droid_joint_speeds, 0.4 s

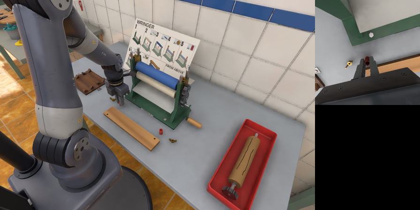R joints -24 26 112 0 41 25, 366 137 31, 0 0 -100, 0 -100 0, 15. Torso joints 393. Camera 42 -352 607, 54 43 -73, 63 -77 2

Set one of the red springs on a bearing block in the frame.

[0.01, -0.38, -0.18, 0.00, 0.56, -0.02, 1.00, 0.000]
